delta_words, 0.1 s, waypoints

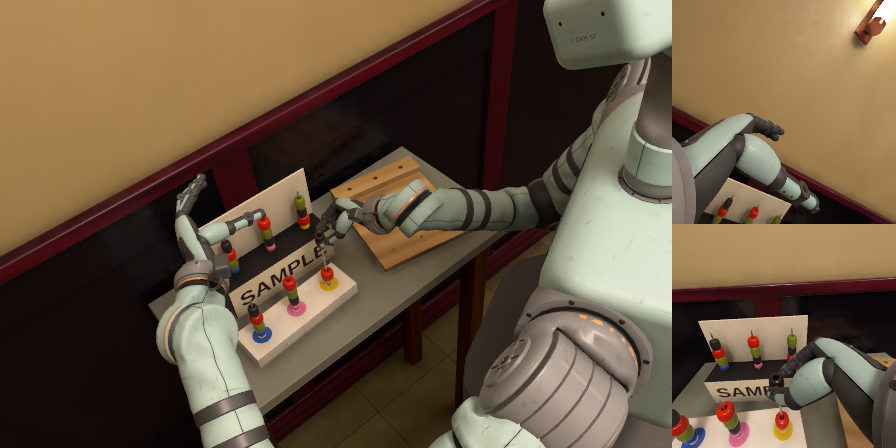R -120 800 731, -71 68 -20, -27 0 96, 6, tips 13 25 104, 13 49 105, 6 38 53. L -210 560 595, 54 4 84, 82 19 -54, 81, tips 13 10 103, 18 -89 104, 3 -89 105. Camera 962, -9 72 69, 99 12 0

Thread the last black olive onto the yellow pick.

R down 2 away 1 close 6t501515495i502486495m500500500 L right 0
